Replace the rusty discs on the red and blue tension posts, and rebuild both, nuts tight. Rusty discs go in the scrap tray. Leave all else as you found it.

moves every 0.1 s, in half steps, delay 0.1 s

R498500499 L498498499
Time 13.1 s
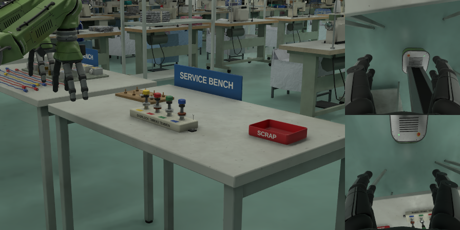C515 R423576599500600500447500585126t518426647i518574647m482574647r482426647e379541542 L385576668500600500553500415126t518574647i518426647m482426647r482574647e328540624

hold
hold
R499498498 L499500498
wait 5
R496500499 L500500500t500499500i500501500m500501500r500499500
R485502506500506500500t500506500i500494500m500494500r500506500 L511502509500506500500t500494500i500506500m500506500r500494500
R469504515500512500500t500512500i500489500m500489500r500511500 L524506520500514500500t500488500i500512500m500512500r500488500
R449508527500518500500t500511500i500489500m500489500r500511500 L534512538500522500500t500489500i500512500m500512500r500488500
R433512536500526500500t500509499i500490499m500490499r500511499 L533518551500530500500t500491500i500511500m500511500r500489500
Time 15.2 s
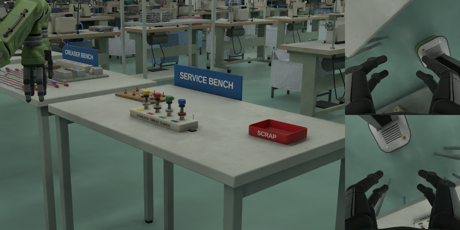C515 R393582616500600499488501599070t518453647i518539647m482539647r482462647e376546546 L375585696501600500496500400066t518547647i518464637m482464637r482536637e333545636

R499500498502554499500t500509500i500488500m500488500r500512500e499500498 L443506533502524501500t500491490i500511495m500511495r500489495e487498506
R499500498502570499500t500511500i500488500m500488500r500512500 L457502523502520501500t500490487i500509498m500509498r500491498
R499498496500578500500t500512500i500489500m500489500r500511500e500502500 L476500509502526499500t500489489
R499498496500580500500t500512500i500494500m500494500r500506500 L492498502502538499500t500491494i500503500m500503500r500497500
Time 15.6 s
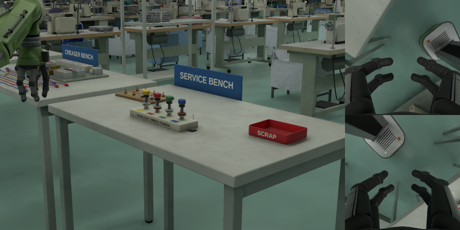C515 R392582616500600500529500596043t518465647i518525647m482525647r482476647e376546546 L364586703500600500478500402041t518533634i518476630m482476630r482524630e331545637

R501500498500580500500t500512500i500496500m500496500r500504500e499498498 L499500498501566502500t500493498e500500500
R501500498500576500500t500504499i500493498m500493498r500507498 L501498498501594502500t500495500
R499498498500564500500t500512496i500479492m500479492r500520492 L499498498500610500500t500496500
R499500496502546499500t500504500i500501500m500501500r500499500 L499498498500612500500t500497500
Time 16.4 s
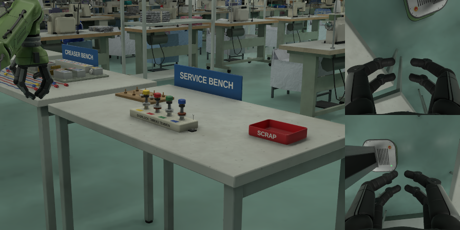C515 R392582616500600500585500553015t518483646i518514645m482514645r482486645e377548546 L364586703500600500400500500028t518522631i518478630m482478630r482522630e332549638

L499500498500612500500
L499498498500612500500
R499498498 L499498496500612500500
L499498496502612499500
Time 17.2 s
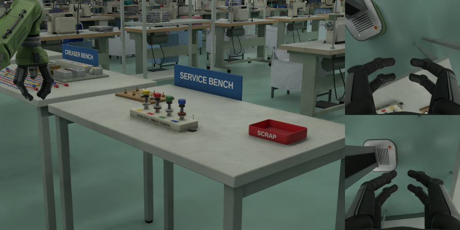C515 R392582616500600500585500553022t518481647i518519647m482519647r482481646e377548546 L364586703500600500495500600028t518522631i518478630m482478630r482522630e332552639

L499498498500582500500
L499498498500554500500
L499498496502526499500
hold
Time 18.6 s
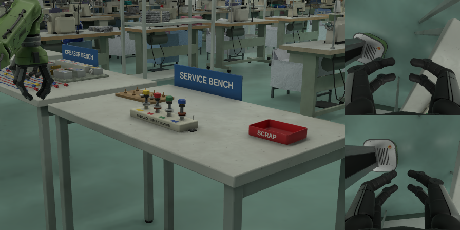C515 R392582616500600500585500553022t518481647i518519647m482519647r482481646e376548546 L364586703500600500556500583028t518522631i518478630m482478630r482522630e332551639

hold
B501500500
B506499500
B513499500
L501500498 B520498499
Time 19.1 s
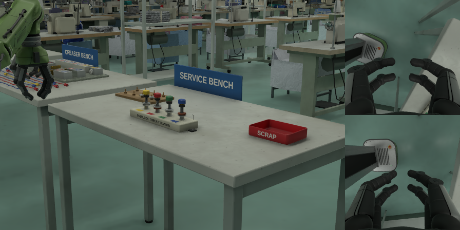C515 R394582617501600500585499553022t518481647i518519647m482519647r482481646e379548547 L365586704500600500556500583028t518522631i518478630m482478630r482522630e334551640

B526498499
B533497499
L504500501 B539496499
B544495498
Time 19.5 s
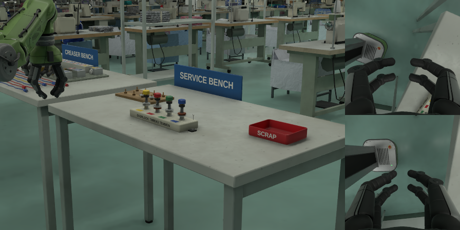C515 R404582622501600500585499553022t518481647i518519647m482519647r482481646e386548551 L375586709500600500556500583028t518522631i518478630m482478630r482522630e342551644

B548495498
B552495498
B556495498
B559495498
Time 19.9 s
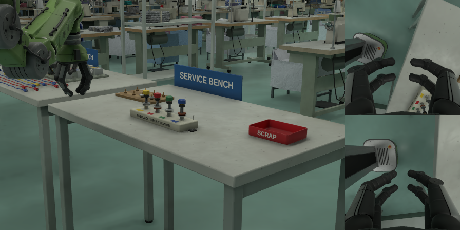C515 R426582631500600500585500552022t518481647i518519647m482519647r482481646e410548562 L398586719500600500556500583028t518522631i518478630m482478630r482522630e366551655

B561494498
B563494498
B564494498
B565494498
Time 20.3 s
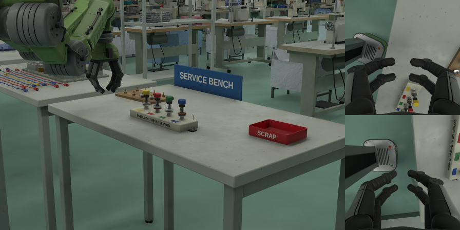C515 R447582641500600500586500552022t518481647i518519647m482519647r482481646e427548570 L419586729500600500557500582028t518522631i518478630m482478630r482522630e384551664

B563494497
B562494497
B559494498
B557495499
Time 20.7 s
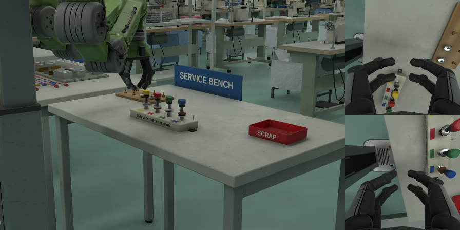C515 R472582652500600500586500551022t518481647i518519647m482519647r482481646e451548581 L445586740500600500557500582028t518522631i518478630m482478630r482522630e408551675

B553495498
B549495498
B544495498
B539496499
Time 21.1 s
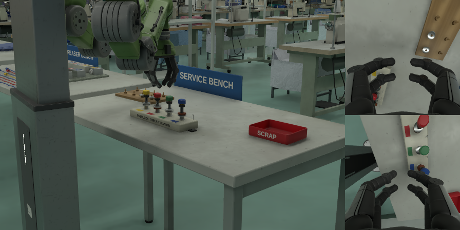C515 R494582662500600500586500551022t518481647i518519647m482519647r482481646e476547592 L467586750500600500558500582028t518522631i518478630m482478630r482522630e433551686

B534497499
B527498499
B521498499
B514499500
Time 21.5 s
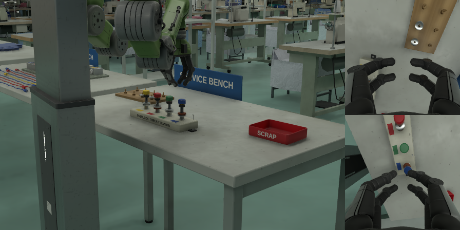C515 R504582667500600500586500550022t518481647i518519647m482519647r482481646e485547596 L478586755500600500558500581028t518522631i518478630m482478630r482522630e443551691

B508500500
hold
hold
hold
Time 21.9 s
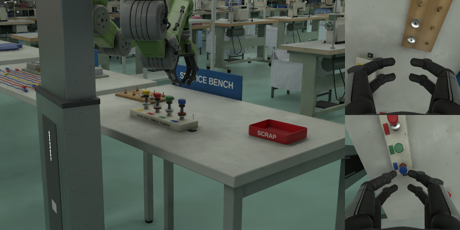C515 R506582668500600500586500550022t518481647i518519647m482519647r482481646e488547598 L480586756500600500558500581028t518522631i518478630m482478630r482522630e446551692

hold
hold
hold
hold
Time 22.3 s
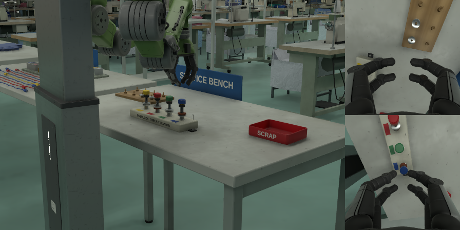C515 R506582668500600500586500550022t518481647i518519647m482519647r482481646e488548598 L480586756500600500558500581028t518522631i518478630m482478630r482522630e446551693

hold
hold
R499514498
R502530499
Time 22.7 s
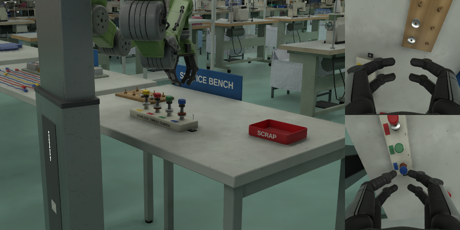C515 R506583668500600500586500550022t518481647i518519647m482519647r482481646e488548598 L480586756500600500558500581028t518522631i518478630m482478630r482522630e446551693

R502546501
R502554501
R502554499
R499546498t500503500i500497500m500497500r500502500
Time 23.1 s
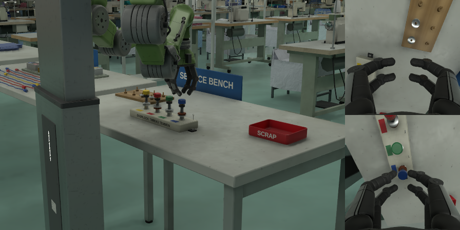C515 R507594669500600500586500550022t518481647i518519647m482519647r482481646e488557598 L480586756500600500558500581028t518522631i518478630m482478630r482522630e446551693

R497536497t500505500i500495500m500495500r500504500
R499526496t500505500i500495500m500495500r500504500
R499512496t500505500i500494500m500494500r500505500
R499504498t500505500i500494500m500494500r500505500
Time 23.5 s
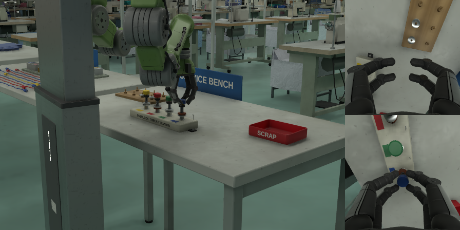C515 R507600668500600500586500550013t518486647i518515647m482515647r482484646e488560598 L480586756500600500558500581028t518522631i518478630m482478630r482522630e446551693

R499500498t500505500i500494500m500494500
Rt500505500i500494500m500494500r500505500
Rt500505500i500494500m500494500r500505500
R499498498500498500500t500505500r500505500
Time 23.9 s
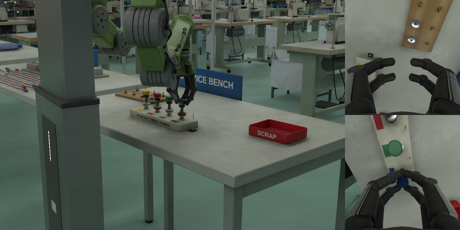C515 R507600669500600500586500550000t518492647i518508648m482508647r482490647e488561598 L480586756500600500558500581028t518522631i518478630m482478630r482522630e446551693

R499498496500484500500t500502500i500497499m500498499r500501500
R499498496500464500500t500513494i500480490m500480490r500518491
R499500498500432500500t500522487i500466479m500467479r500532481
R499498498500402500500t500523486i500466477m500467478r500531480
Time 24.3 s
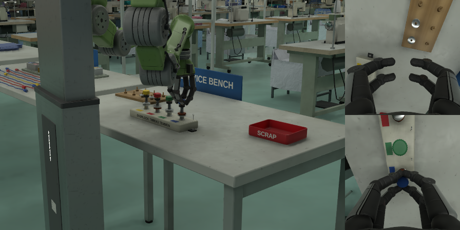C515 R507600669500600500576500565000t519496646i518504646m482505646r482494646e488560597 L480586756500600500558500581028t518522631i518478630m482478630r482522630e446551693

R497496497500386500500t499521486i500467477m500469478r500529481
R497498497500384500500t499524484i500464473m500465474r500533477
R498498499500386500500t499526482i500460469m500462470r500535474
R498496499500384500500t499527481i500459467m500461468r500537472
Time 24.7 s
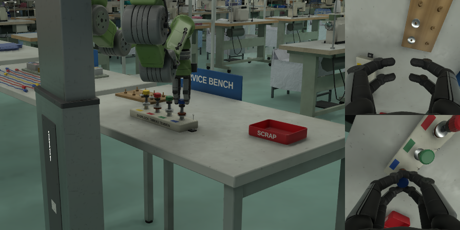C515 R507600669500600500496500600000t519498645i518504646m482503646r482496644e488557596 L480586756500600500558500581028t518522631i518478630m482478630r482522630e446551693

R499498496500384500500
R497498497500384500500
R498498499500384500500
R498498499500384500500
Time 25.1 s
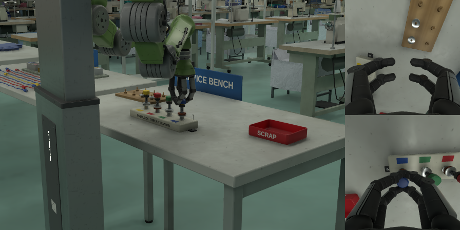C515 R507600669500600500423500564000t519499644i518505646m482503646r482497644e488553595 L480586756500600500558500581028t518522631i518478630m482478630r482522630e446551693

R497498497500384500500
R497498497500384500500
R497498497500384500500
R497498497500384500500
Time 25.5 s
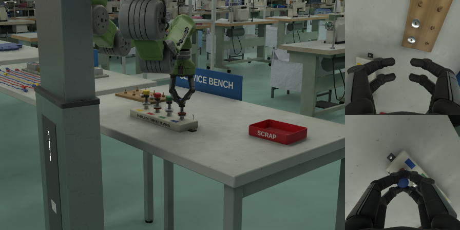C515 R507600669500600500400500496000t519498644i518506647m482503646r482497644e488550595 L480586756500600500558500581028t518522631i518478630m482478630r482522630e446551693

R497498497500384500500i500457465m500460467
R497498497500384500500t499524483
R497498497500386500500
R497498497500384500500e499494498
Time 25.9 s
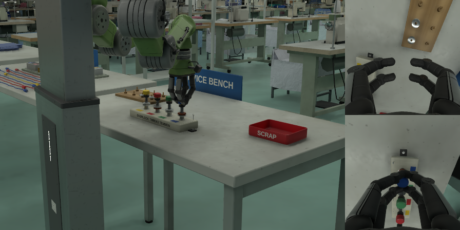C515 R507600669500600500444500417000t519500643i518506648m482503646r482497644e487546595 L480586756500600500558500581028t518522631i518478630m482478630r482522630e446551693

R499498496500384500500
R499498496500384500500e499498498
R499498496500384500500
R499498496500384500500e499506498 Le500498500
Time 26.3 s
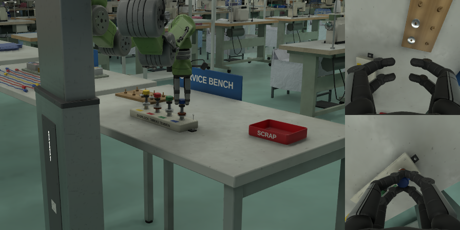C515 R507600669500600499524499403000t520500643i518507648m482504646r482497644e487545595 L480586756500600500558500581028t518522631i518478630m482478630r482522630e446551693

R499498496500386500500
R499498496500386500500
R501500496500384500500m500459466
R501500496501388502500t499523484i500456465m500459467r500536473
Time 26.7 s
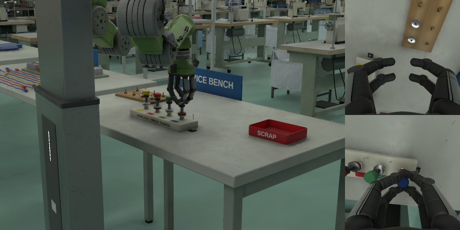C515 R507600669500600499582499443000t520500643i518507648m482504647r482497644e487545595 L480586756500600500558500581028t518522631i518478630m482478630r482522630e446551693

R501498496501414502500t499515490i500465475m500469477r500527482
R499498498500448500500t499498499i500488491m500492493r500505496
R499498498502490499500t499486503i500506498m500510499r500489502
R499498498502526499500t499485504i500510500m500512501r500487503
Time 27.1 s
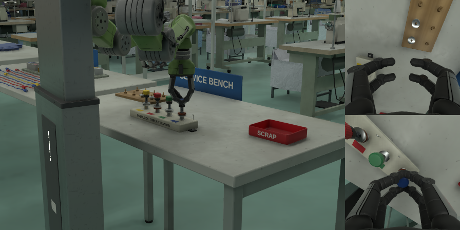C515 R507600669500600499600500493000t519498643i518505646m482504645r482497643e487542594 L480586756500600500558500581028t518522631i518478630m482478630r482522630e446551693

R499496498500566500500t499486504i500512502m500513503r500486504
R499498496500598500500i500510501m500509501r500490502
R497500497500612500500t500498500i500504500m500503500r500496501
R499500498500614500500i500501500r500499500
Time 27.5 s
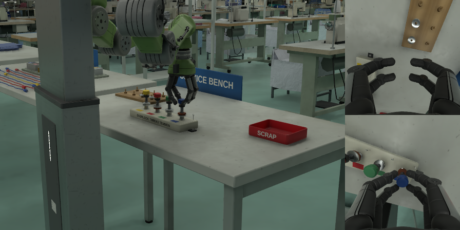C515 R507599668500600500576500435018t518483647i518517647m482517646r482482647e487545594 L480586756500600500558500581028t518522631i518478630m482478630r482522630e446551693

R500498500500614500500t500501500i500499500m500499500r500501500
R499500498500614500500
R499500496500616500500i500499500
R499498496500616500500r500501500
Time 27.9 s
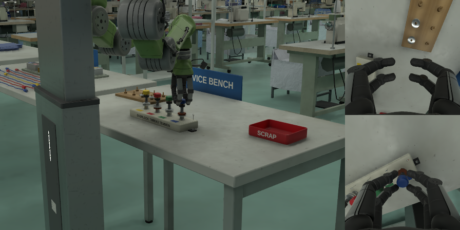C515 R507600669500600500504500400017t518484647i518517647m482516646r482483647e487549595 L480586756500600500558500581028t518522631i518478630m482478630r482522630e446551693

R497498497500614500500
R498500499500614500500
R499500498500614500500
R501498498500614500500
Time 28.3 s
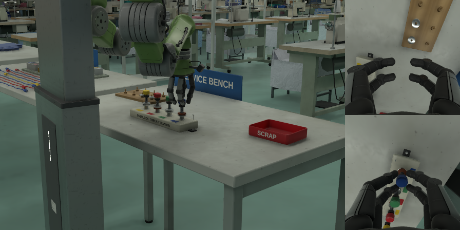C515 R507599668500600500429500429016t518484647i518516647m482516646r482484647e488554596 L480586756500600500558500581028t518522631i518478630m482478630r482522630e446551693

R499498498500614500500
R498500499500614500500
R498500499500614500500
R499500498500616500500
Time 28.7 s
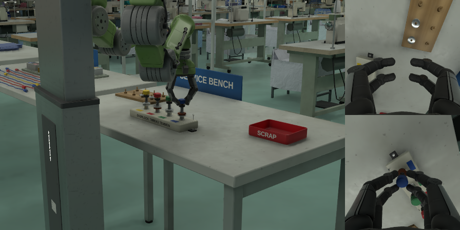C515 R507599669500600500400500504016t518484647i518516647m482516646r482484647e488558597 L480586756500600500558500581028t518522631i518478630m482478630r482522630e446551693

R499498498500614500500
R499500498500614500500e501502504
R499500498500614500500
R499500496500616500500e500498500
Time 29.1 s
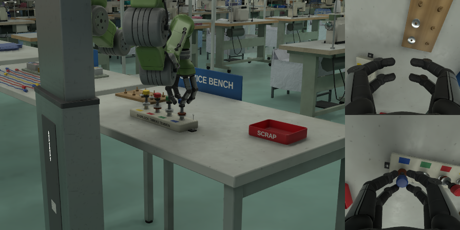C515 R507599669500600500436500576016t518484647i518516647m482516646r482484647e488560597 L480586756500600500558500581028t518522631i518478630m482478630r482522630e446551693

R499498496500614500500
R499498496500614500500e500498500
R499500498500614500500e499498498
R499500498502614499500e499496498
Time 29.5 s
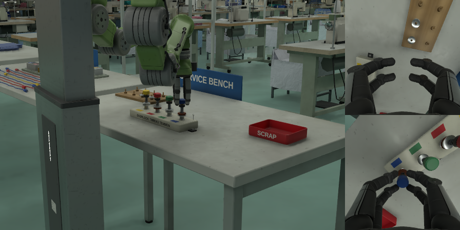C515 R507599669500600499513501599016t518484647i518516647m482516646r482484647e488560598 L480586756500600500558500581028t518522631i518478630m482478630r482522630e446551692

R499500498502614499500
R499498498502610499500t500504500i500497500m500498500r500503500
R499498498500586500500t500506500i500495500m500495500r500506500
R499498498500556500500t500506500i500495500
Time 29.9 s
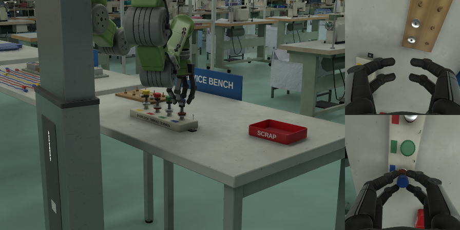C515 R507599669501600500573500569013t518486647i518515647m482515646r482485647e488561598 L480586756500600500558500581028t518522631i518478630m482478630r482522630e446551692

R499498498500528500500t500506500i500495500m500495500r500506500
Rt500506500i500495500m500495500r500506500
Rt500505500i500495500m500495500r500506500
Ri500495500m500495500
